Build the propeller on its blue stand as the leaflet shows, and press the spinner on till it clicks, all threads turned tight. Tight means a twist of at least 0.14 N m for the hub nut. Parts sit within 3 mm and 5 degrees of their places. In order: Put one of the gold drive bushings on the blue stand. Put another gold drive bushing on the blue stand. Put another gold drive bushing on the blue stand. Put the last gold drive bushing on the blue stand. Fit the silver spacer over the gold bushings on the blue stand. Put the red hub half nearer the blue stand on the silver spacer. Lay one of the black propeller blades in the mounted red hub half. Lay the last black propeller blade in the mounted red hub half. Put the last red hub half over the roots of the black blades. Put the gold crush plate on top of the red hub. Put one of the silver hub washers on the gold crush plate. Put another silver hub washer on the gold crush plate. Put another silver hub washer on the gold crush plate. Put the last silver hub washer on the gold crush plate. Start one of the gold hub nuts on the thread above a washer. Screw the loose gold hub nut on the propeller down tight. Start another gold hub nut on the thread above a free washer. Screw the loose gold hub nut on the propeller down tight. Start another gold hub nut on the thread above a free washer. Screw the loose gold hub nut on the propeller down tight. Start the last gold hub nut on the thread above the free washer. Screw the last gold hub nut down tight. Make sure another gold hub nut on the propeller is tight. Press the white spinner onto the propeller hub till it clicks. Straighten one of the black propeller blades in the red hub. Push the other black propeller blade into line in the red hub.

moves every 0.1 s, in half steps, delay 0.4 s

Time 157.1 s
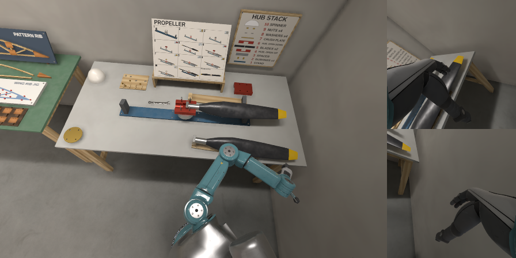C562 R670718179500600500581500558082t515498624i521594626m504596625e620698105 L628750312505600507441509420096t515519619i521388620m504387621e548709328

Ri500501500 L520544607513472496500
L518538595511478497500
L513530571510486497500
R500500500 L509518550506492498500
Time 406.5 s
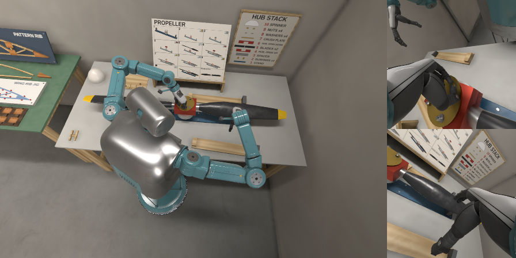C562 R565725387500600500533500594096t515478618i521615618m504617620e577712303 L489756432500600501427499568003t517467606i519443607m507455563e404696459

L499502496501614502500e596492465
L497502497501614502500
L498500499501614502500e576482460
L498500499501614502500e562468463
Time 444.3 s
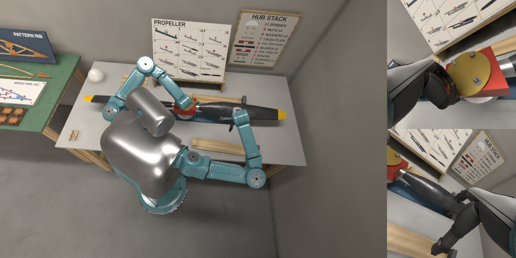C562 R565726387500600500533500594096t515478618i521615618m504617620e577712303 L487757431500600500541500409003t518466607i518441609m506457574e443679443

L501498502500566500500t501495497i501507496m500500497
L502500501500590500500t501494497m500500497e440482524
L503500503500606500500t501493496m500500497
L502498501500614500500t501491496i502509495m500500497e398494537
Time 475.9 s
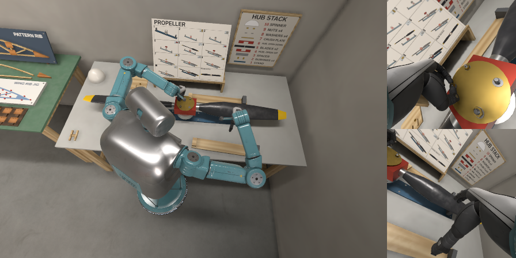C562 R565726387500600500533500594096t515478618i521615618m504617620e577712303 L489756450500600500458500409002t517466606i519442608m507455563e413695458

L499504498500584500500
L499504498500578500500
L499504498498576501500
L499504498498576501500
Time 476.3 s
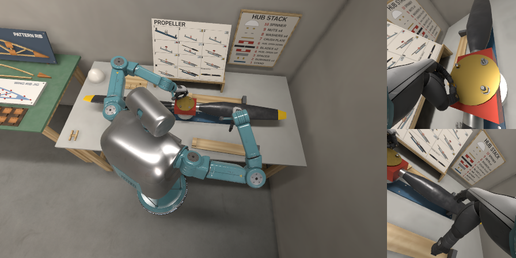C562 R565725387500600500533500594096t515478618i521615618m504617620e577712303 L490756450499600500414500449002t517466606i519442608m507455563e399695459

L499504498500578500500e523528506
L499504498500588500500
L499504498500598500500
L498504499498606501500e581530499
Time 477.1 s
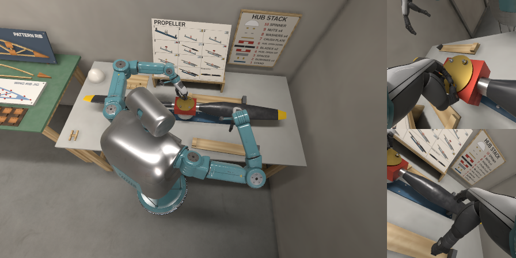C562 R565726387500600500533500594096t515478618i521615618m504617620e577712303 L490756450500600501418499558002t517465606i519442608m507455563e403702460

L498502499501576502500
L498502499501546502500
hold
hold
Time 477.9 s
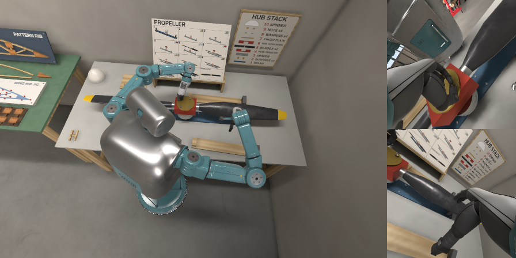C562 R565726387500600500533500594096t515478618i521615618m504617620e577712303 L490756449500600500533500594002t516466606i519442608m507455563e435705453

L500502500501484502500t499502500i500498500
L500502500500476500500t500503500i500497500e480496508
L500500500500456500500t500504501i500497500
L501500502500434500500t500503500
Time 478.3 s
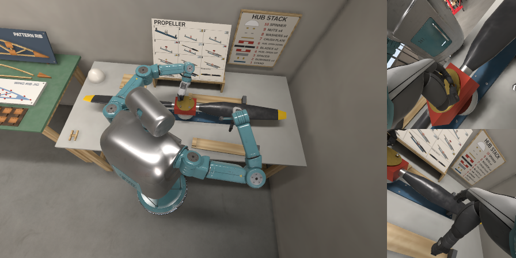C562 R565726387500600500533500594096t515478618i521615618m504617620e577712303 L490756449501600500530500595003t516467606i519442608m507455563e434705453

L501500502500412500500t501500500i499498500m500501504e416498525
L499500504500396500500m500502507
L499498504499388498500m500502507e390486516
L499498502499388498500t501499500m500500506
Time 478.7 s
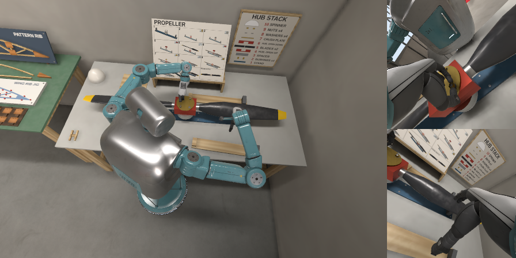C562 R565726387500600500533500594096t515478618i521615618m504617620e577712303 L490756449500600500504500600008t516470607i519439608m507455563e430705455

L498498501499398498500m500499504
L499500502499408498500m500499503e442448495
L499500502499416498500
L498498501499424498500
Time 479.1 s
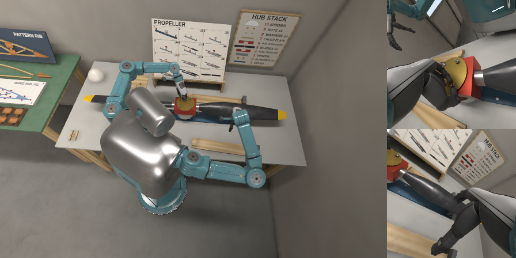C562 R565726387500600500533500594096t515478618i521615618m504617620e577712303 L490756450499600501434499575007t517470606i518437608m507458570e410704460

L498500499500428500500
L498500499500428500500e496498499
L499500498500420500500e502534508
L501500502499412498500e524552510
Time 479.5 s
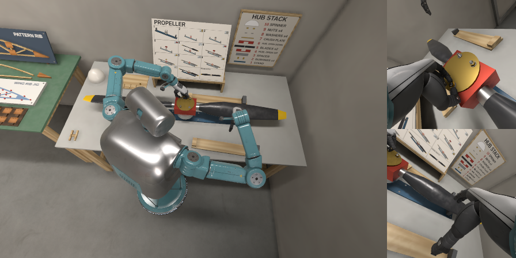C562 R565726387500600500533500594096t515478618i521615618m504617620e577712303 L490757450499600500402499517007t518469606i518437608m507457574e397694459

L501498504501402498500
L499498502502394499500
L500498500502404499500
L499500498500426500500
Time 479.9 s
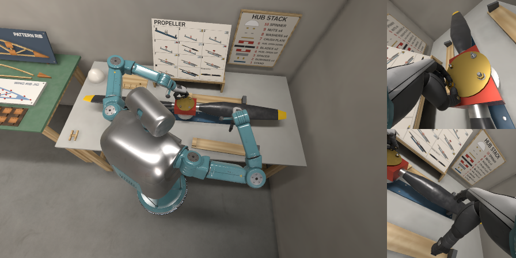C562 R565726387500600500533500594096t515478618i521615618m504617620e577712303 L489757450499600500408499462007t518469606i518437608m507457574e397693459

L498500499501456502500e546494492
L498500501501482502500
L500500500
hold
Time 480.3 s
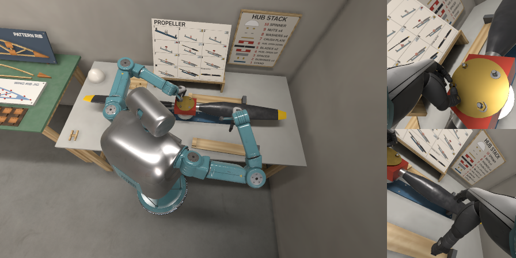C562 R566726387500600500533500594096t515478618i521615618m504617620e577712303 L489756450501600500454500411007t518469606i518437608m507457574e409697459

hold
hold
Lt500496500i500504500
Lt500495500i500505500
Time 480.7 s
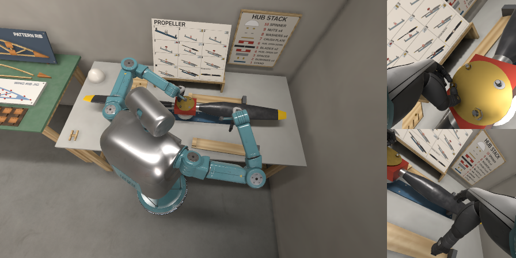C562 R565726387500600500533500594096t515478618i521615618m504617620e577712303 L489756450500600500467500406007t518469606i518437608m507457574e415697458

L500500500500502500500i500505500
L500500500500504500500t500502500i500505500
L501500502500506500500t500501499i500502499
L500500500500510500500t501496497i501505497m500500498
L500500500500516500500t501491496i502507495m500500497
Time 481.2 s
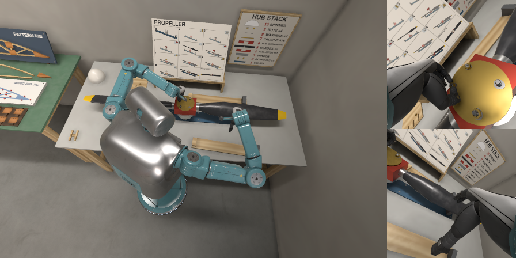C562 R565726387500600500533500594096t515478618i521615618m504617620e577712303 L489756450500600500466500406004t518467607i518440608m507457574e415697458

L500500500500524500500t501491496i502508495m500500497
L500500500500544500500t501491496i502509496m500500497
L502500499500566500500m500500497
L502500499498586501500m500500497e432500502
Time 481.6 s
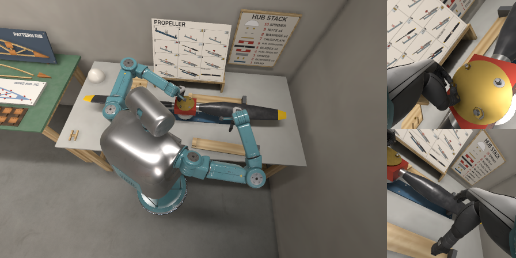C562 R565726387500600500533500594096t515478618i521615618m504617620e577712303 L489756450500600500462500408003t518467606i518442608m507457573e414697459

L502500499498598501500m500500497
L501500498500594500500i500509495m500500497e455480495
L501500498500584500500e477460492
L501500498500576500500m500500497
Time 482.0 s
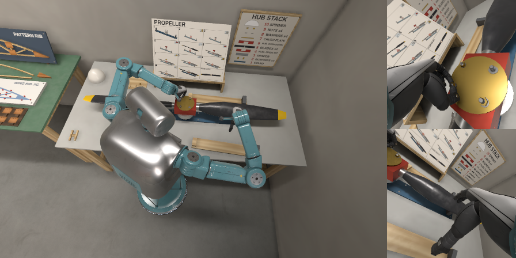C562 R565726387500600500533500594096t515478618i521615618m504617620e577712303 L489756450500600500435500424001t518465606i520443608m507456569e405698459

L502500499500574500500
L500502500498574501500
L499500498500576500500m500499499
L499500498500586500500
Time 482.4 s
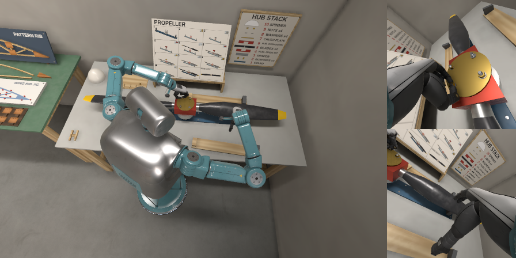C562 R565726387500600500533500594096t515478618i521615618m504617620e577712303 L490756450499600501403499475000t518465606i519443608m507456566e396693459

L501500496500598500500e562534504
L499500496500606500500
L499500496500610500500e598518491
L499500496500612500500
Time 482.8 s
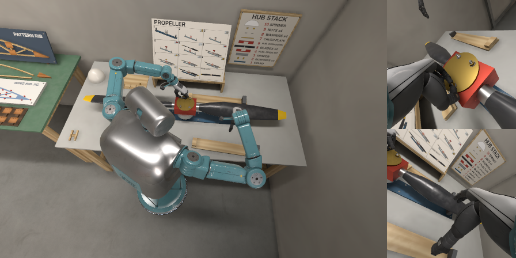C562 R565726387500600500533500594096t515478618i521615618m504617620e577712302 L490756450499600500404499529001t518465606i518443608m507456564e398698459

L497500497500612500500
L497500497500596500500e592498472
L497500497502574501500
L498500499502544501500
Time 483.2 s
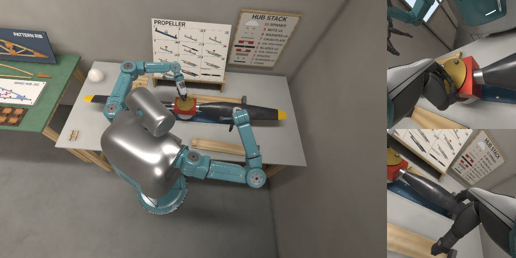C562 R566726387500600500533500594096t515478618i521615618m504617620e577712303 L490756450500600500458500591001t518465606i518443608m507455563e415705459

hold
hold
Lt501492497i502507496
L498500501504496499500t500497498i500503498
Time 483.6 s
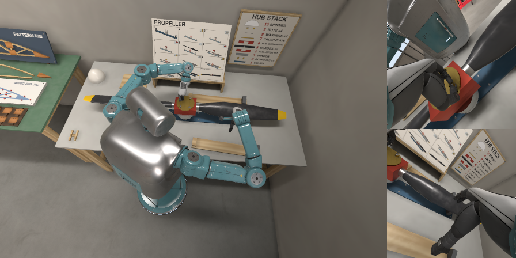C562 R566726387500600500533500594096t515478618i521615618m504617620e577712303 L490756449501600499521501598001t518466606i518443608m507455563e433705454

L498500501502492499500t500501500i499500500
L496500501502490501500i499499500
L498500501502484501500t500502500i500499500
L498500501502474499500t501502500i500498499
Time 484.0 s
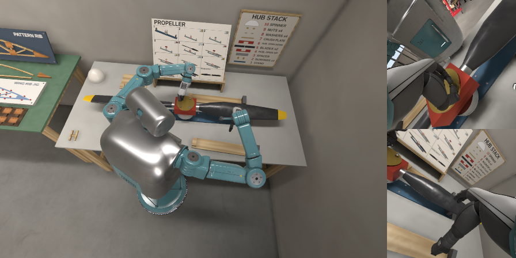C562 R565726387500600500533500594096t515478618i521615618m504617620e577712303 L490756449500600499533501594001t518466606i519444608m507455563e435705453

L499502502502454499500t501504501i500497500e457496517
L501502502502434499500t500503500
L501500504500412500500t500502499i500498500
L499500504500394500500t499499499i499498500m500501505e396494523
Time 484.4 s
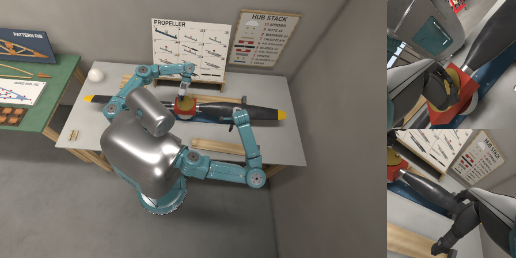C562 R565726387500600500533500594096t515478618i521615618m504617620e577712303 L490756449500600500526500596004t518468607i518442608m507455563e434705453

L499500504499388498500t500498500m500500506
L499498502499388498500i500498500m500500507e398472508
L499498502499398498500t500499500i500499500m500500506
L499498502501408498500m500501505e442450495
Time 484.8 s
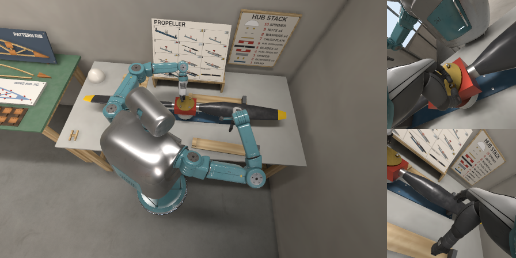C562 R565726387500600500533500594096t515478618i521615618m504617620e577712303 L490757449500600501480499598009t518471607i518439608m507455563e421705458

L499500502501416498500
L498498501499422498500
L498500499498428499500
L498500499498428501500e498496499
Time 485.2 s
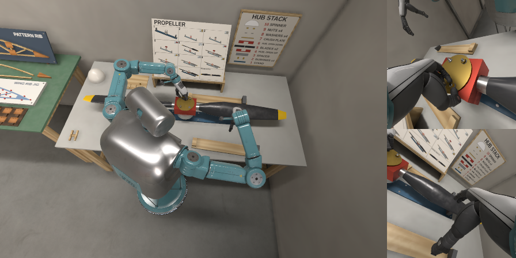C562 R565726387500600500533500594096t515478618i521615618m504617620e577712303 L490757450499600501420499561008t518470607i518437608m507456570e401700460

L498500499500420500500e508532506
L501500502501412498500e519542509
L501498502501402498500
L500498500500394500500
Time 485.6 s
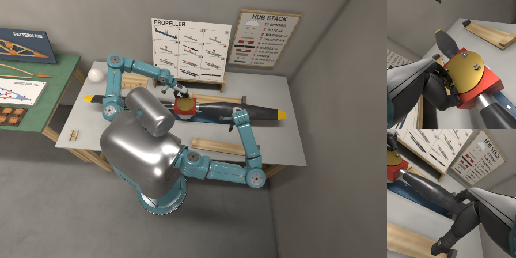C562 R565726387500600500533500594096t515478618i521615618m504617620e577712303 L490757450499600500400499498007t518469606i518437608m507457574e396690458

L500500500502404499500
L500500500502426501500
L498500501501456502500
hold
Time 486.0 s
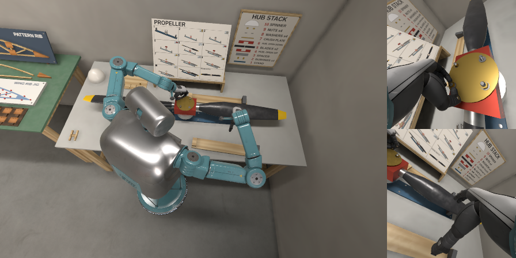C562 R565725387500600500533500594096t515478618i521615618m504617620e577712303 L489757450500600500421499438007t518469606i518437608m507457574e401696459

L500500500500496500500
hold
hold
L498502501501502502500t500499500i500501500
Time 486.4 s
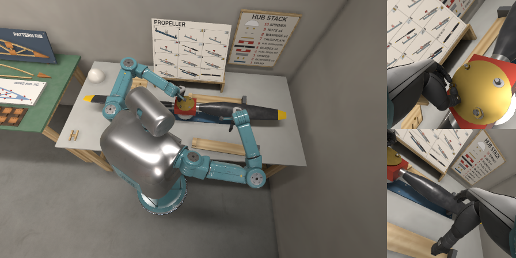C562 R565726387500600500533500594096t515478618i521615618m504617620e577712303 L489756450500600500463500407007t518469606i518437608m507457574e415696458

Lt500495500i501505500
L500500500500502500500
L500500500500504500500i501505500
L500500500500506500500t500502500i500505500
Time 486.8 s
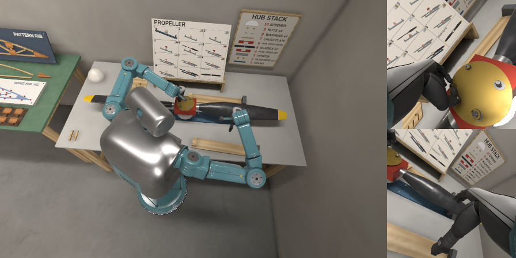C562 R565726387500600500533500594096t515478618i521615618m504617620e577712303 L489756450500600500467500406007t518469606i518437608m507457574e415696458

L500500500500510500500t500499498i500503498
L500500500500516500500t501495496i501505496m500500497
L500500500500524500500t501491495i502507494e480494502
L500500500500544500500i501507496m500500497
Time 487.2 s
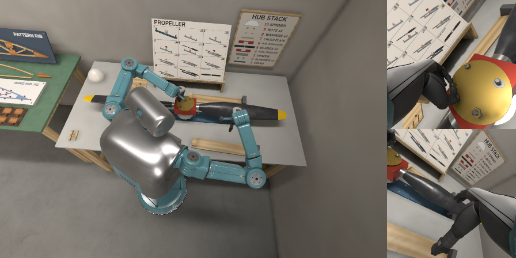C562 R565726387500600500533500594096t515478618i521615618m504617620e577712302 L489756450500600500465500406002t518466607i519441608m507457574e415696458

L502500499500566500500t500492497i501508497m500500497
L502500499498586501500m500500497
L502500499498598501500i502509496m500500497e435500499
L502500499500594500500m500500497e451484496
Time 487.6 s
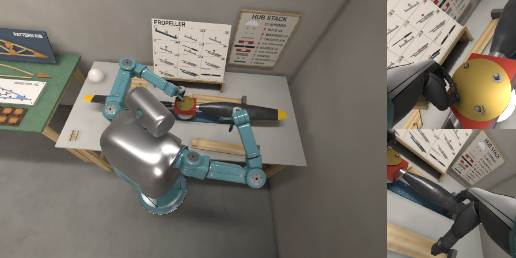C562 R565726387500600500533500594096t515478618i521615618m504617620e577712303 L489757450499600500454500411001t518466605i519443607m507457571e412696459

L499500498500584500500
L499500498498578501500m500500497
L499502498498578501500
L499502498499578498500e516520504
